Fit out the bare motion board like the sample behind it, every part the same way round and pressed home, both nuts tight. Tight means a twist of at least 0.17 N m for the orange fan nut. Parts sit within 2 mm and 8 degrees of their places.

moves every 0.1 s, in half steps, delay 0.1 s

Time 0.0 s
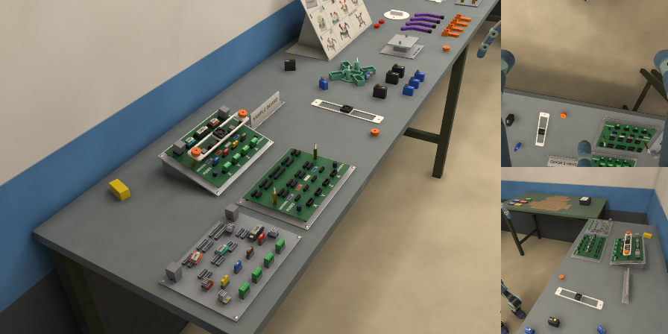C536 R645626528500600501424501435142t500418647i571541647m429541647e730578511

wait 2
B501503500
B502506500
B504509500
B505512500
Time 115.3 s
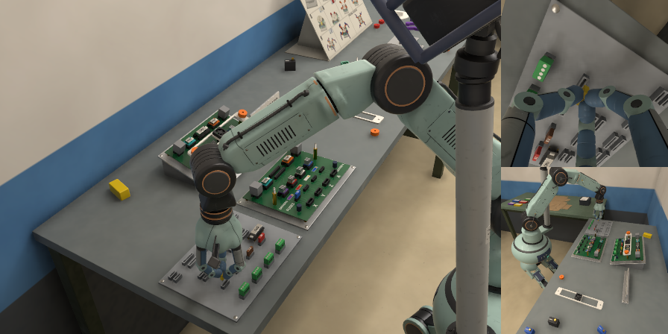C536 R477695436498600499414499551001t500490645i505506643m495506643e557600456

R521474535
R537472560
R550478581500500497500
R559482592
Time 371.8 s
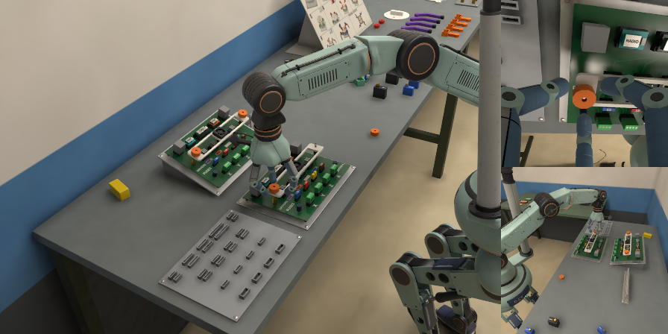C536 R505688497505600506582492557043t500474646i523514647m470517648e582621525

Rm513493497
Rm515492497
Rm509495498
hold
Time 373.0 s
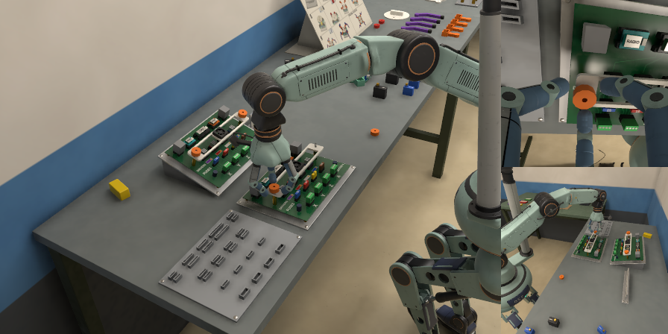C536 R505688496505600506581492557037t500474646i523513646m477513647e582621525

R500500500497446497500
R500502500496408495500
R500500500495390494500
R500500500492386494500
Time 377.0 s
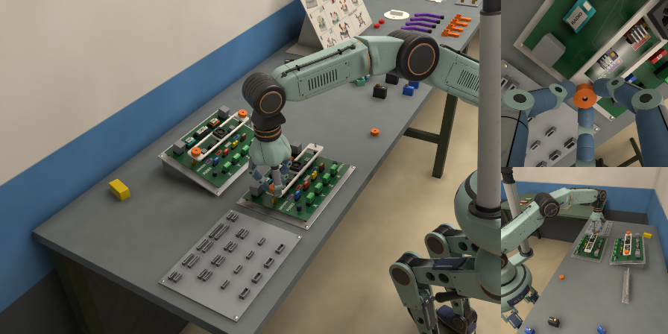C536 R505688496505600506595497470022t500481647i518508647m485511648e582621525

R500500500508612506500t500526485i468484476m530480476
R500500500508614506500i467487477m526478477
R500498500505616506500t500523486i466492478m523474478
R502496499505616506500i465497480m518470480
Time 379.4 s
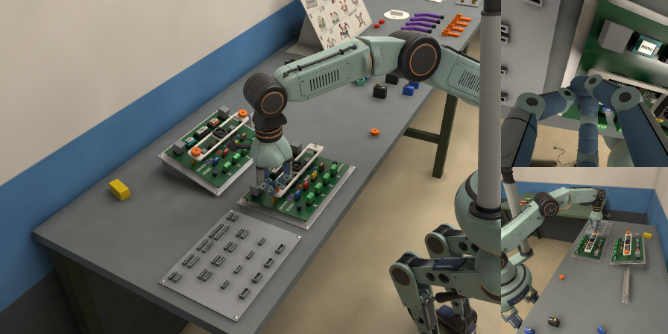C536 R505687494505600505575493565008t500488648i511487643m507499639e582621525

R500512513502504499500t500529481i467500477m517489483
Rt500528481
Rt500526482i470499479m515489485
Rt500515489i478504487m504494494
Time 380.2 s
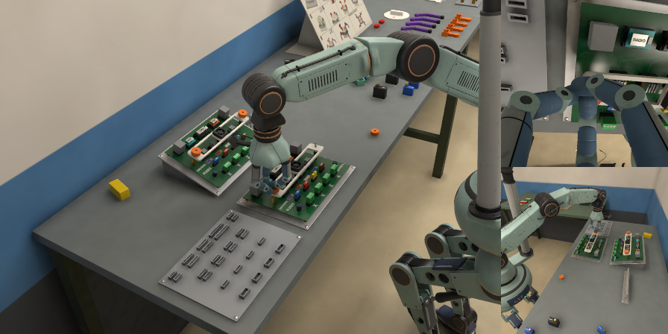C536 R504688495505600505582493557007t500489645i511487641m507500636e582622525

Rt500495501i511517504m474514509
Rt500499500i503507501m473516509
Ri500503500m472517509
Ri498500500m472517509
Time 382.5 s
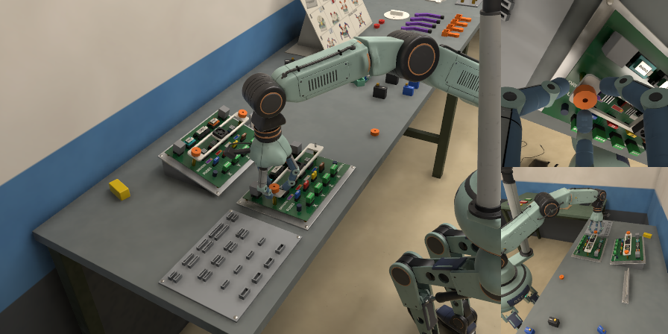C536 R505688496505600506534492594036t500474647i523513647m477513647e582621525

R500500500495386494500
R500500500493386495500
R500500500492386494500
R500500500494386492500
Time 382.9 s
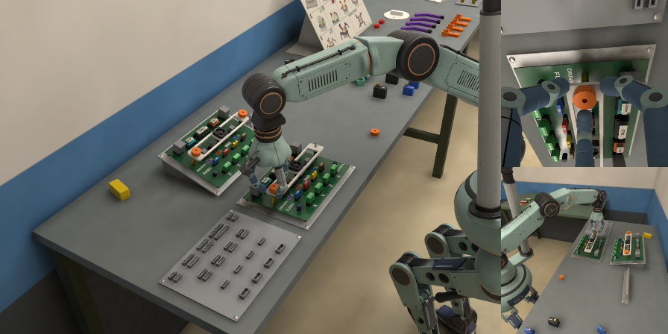C536 R505688496505600506450497586036t500474647i523513647m477513647e582621525

R500500500495384494500
R500500500493384495500
R500500500492386494500
R500500500494384492500
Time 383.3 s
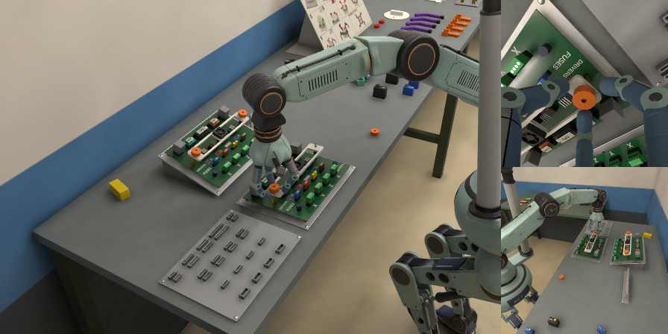C536 R505688496505600506404503529036t500474647i523513647m477513647e582621525

R500500500495384494500
R500500500493384495500
R500500500492384494500
R500500500494386492500
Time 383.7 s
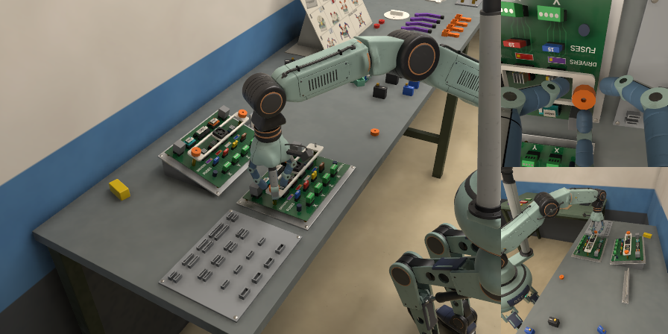C536 R505688496505600506424508436036t500474647i523513647m477513647e582621525

R500500500495386494500
R500500500493386495500
R500500500493386495500
R500500500495386494500
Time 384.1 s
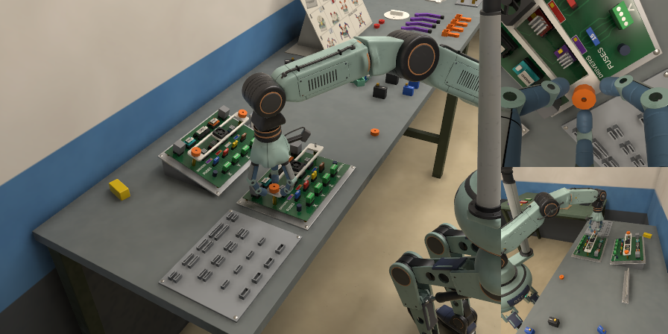C536 R505688496505600506500506400036t500474647i523513647m477513647e582621525

R500500500495384494500
R500500500492384494500
R500498500492386494500
R500500500495386494500
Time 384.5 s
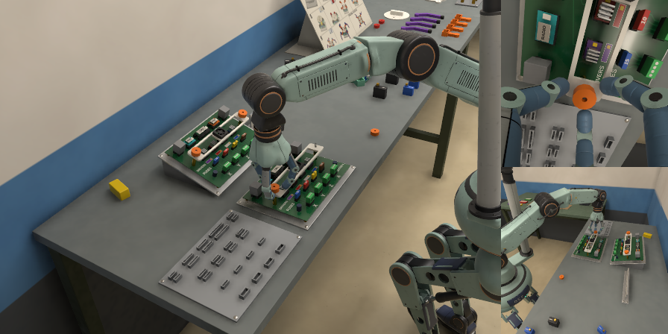C536 R505688496506600506576499435036t500474647i523513647m477513647e582622525

R500500500496394495500
R500500500496434498500
hold
R500500500499496498500
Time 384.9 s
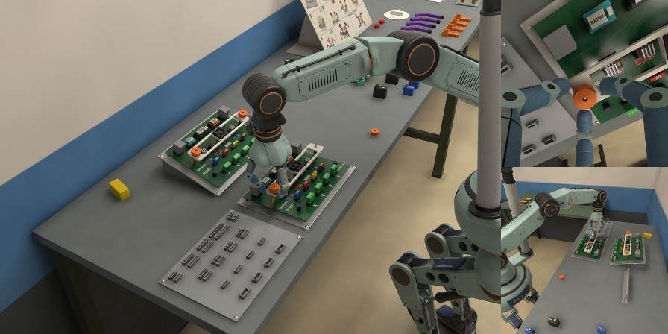C536 R505688496505600506600495501036t500474647i523513647m477513647e582621525

hold
hold
Rt500505500i495497500m504497500
R500500500501502502500
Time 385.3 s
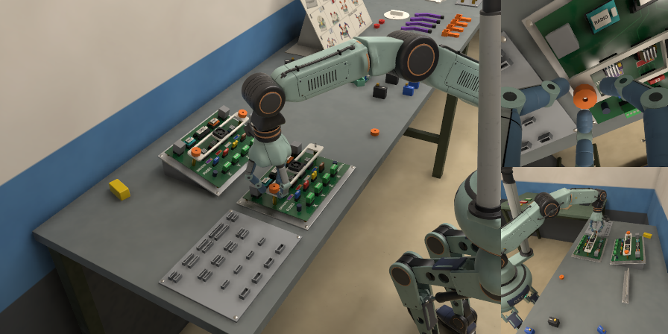C536 R505688496506600506600494503036t500474647i523513647m477513647e582622525

R500500500501504502500t500505500i495497500m505497500
R500500500500504500500t500505500i495497500m505498500
R500500500500510500500t500505500i495497500m505498500
R500500500501522502500t500505500i495497500m505497500
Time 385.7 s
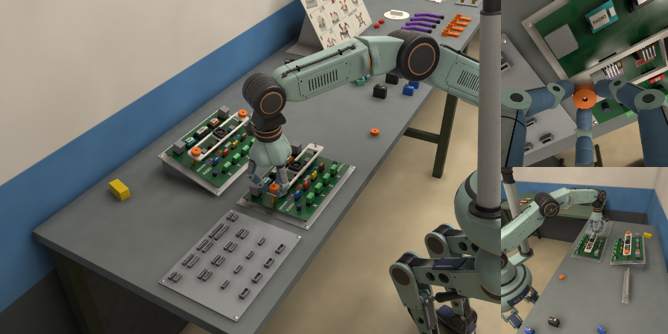C536 R505688496505600506600495501024t500480647i518510647m482510647e582622525

R500500500503556503500t500501499i498499499m501499499
R500502500505594503500t500510495i486492492m513492493
R500502500507610505500t500520489i473487483m523485484
R500500500508612506500t500526484i465485474m530479475
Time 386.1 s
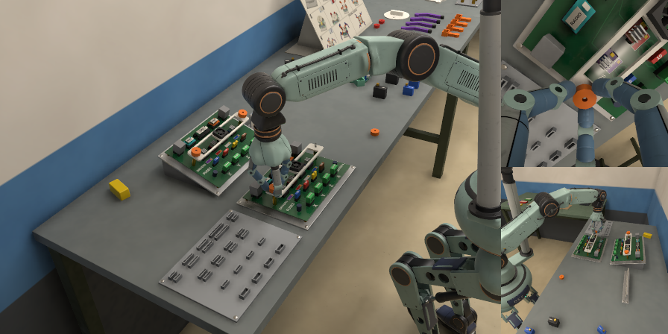C536 R505688496506600506592497460021t500482647i517507647m485511647e582622525

R500498500506614508500t500523487i467490479m524479480
R500498500505616506500t500524486i465493478m521475480
R500498497505614506500t500524486i465497478m519470479
R500496497507614505500i465501479m516466479
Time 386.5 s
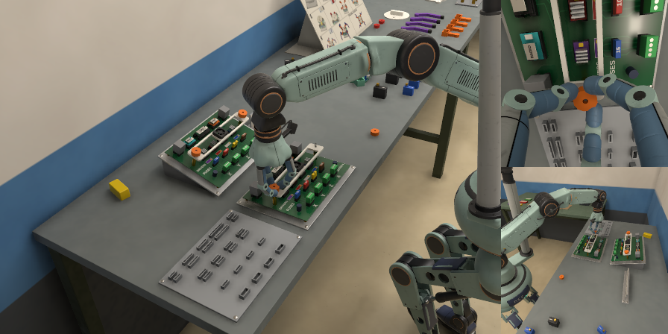C536 R505689497505600506529504405017t500484645i516497645m494517644e582622525

R496494495506616508500i468506482m514464479
R495494497506616508500i473499482m516473481
R490492498506614508500i477501485m513474484
R490492498505616506500t500524486i476501485m510474486
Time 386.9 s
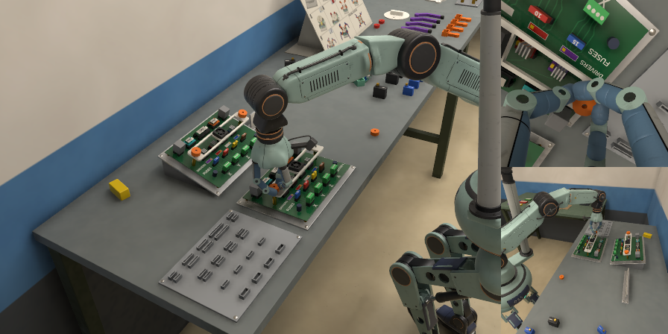C536 R506689497506600507457508410014t500486645i508490640m503517640e582621525

R493490498505614509500
R490492498505614509500m500482496
R489492496505614509500t500523487i476501484
R488496502506616508500i475501484m500486496
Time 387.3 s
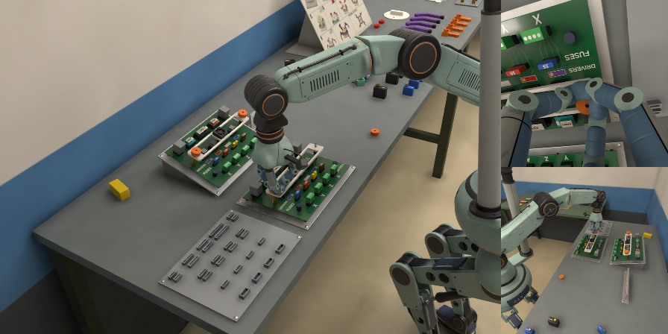C536 R506689496506600506401507485011t500488644i507489640m514506632e582621525

R488496505506616508500t500524486i473500483m502486495
R489500506506614508500t500525485i472499482m504485493
R489500506506614508500t500526485i471499481m506485493
R487500506506614508500
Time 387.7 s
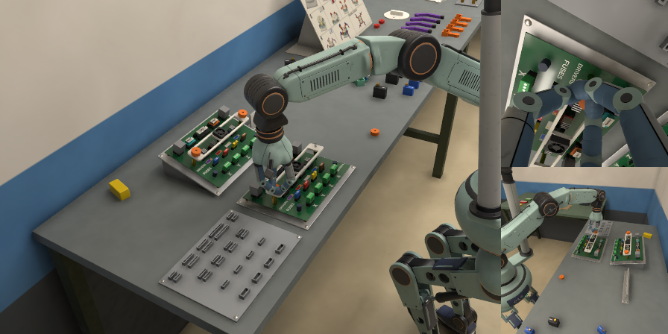C536 R506688496506600506425500566009t500490645i508488641m512504634e582621525

R485502507506616508500m506487492
R486504509506616508500t500525484i469500481m507486491
R489504512508616506500
R487504513508616506500i468500480
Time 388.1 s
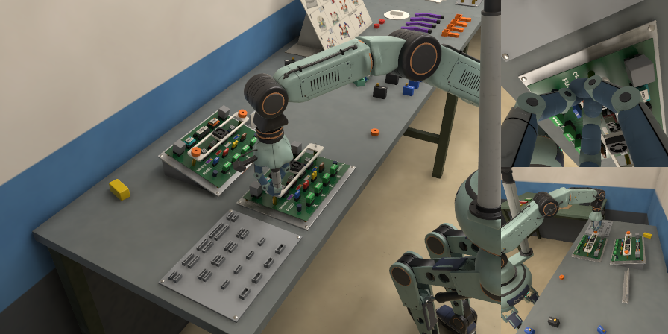C536 R506688494506600505501495600009t500492646i509487641m513502634e582621525

R487504516508616506500m506487491
R490504519508608506500
R492502522507568505500
R493500526504526502500
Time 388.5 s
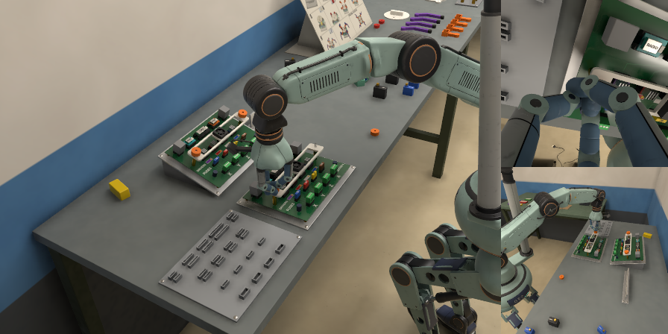C536 R505688493505600505575493566007t500497644i508483640m513499634e582622524

hold
Ri468503479
Rt500518487i469502479m507490492
Rt500510491i477506487m498495499
Rt500492499i495516499m480505508
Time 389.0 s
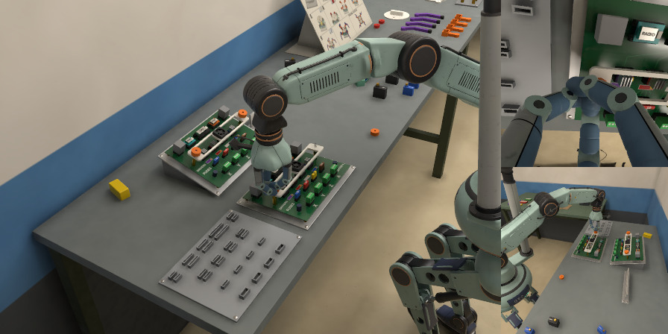C536 R505688493505600505582493557007t500498644i509483641m513500634e582622524

Rt500479502i511525504m467513512
R496500529t500477503i513527505m464515514
Rt500468506i498520505m481507511
Rt500461505i484505493m504499497
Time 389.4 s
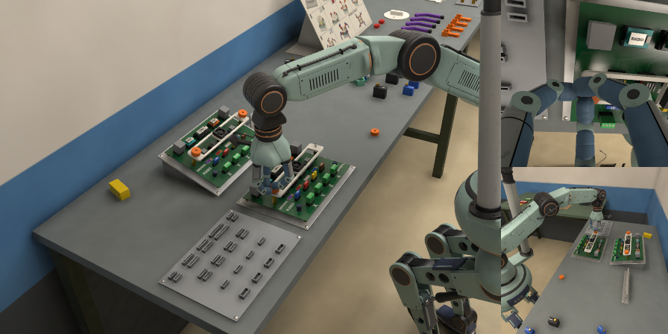C536 R504687496504600505582494557011t500480646i514494641m495502639e582621525

Rt500487503i468486474m521492484
Rt500509499i456477461m533485474
Rt500514498i463482472m523488484
Rt500502499i469485480m510498499
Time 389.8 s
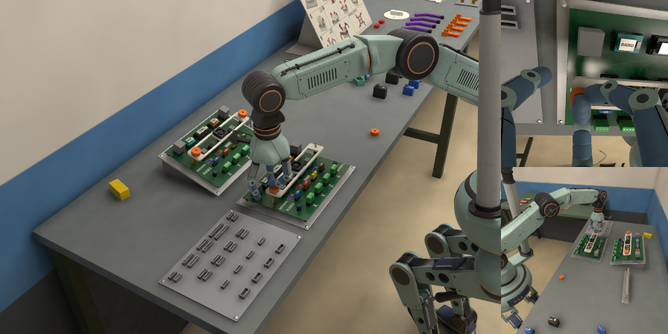C536 R504688498505600506582492556024t500458651i508502640m506492629e582621526

Rt500475501i515512507m462523526
R505506478499498498500t500510497i525518506m461523524
Ri526519504m464521517
Ri520515501m477515509
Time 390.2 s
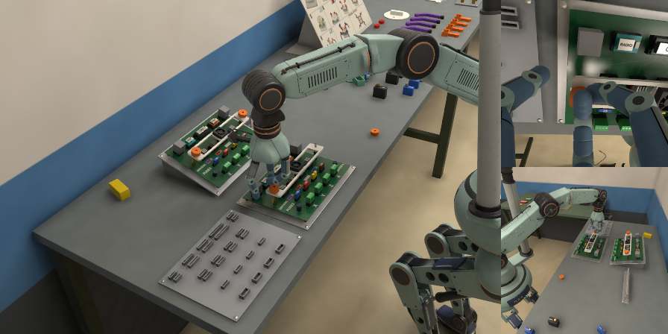C536 R504687497505600506582493557027t500453651i515507646m499499638e582621525

Ri504502500m476513510
Ri495496500m475514510
Ri492494500m474515510
Rm473516510
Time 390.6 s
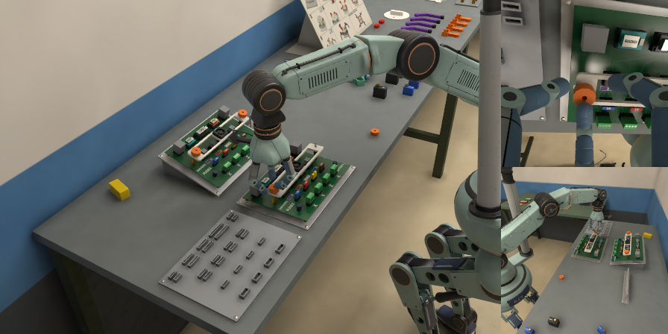C536 R504687497505600506582493557031t500474647i528517647m489506640e582621525

Rm472516510
Rm472517509
Rm470518509
Rm491505503
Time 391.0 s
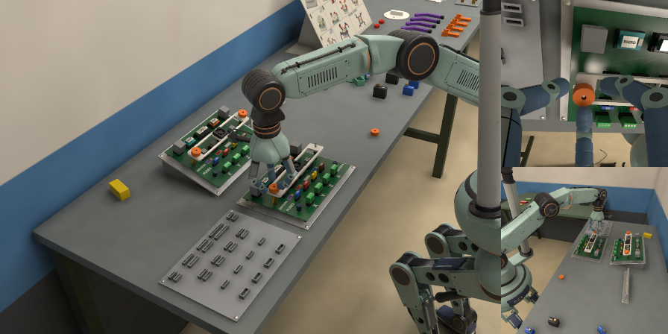C536 R504687497505600505582492557039t500474646i523513647m474515647e582622525

Rm512493498
Rm517490496
Rm513492497
Rm507496498
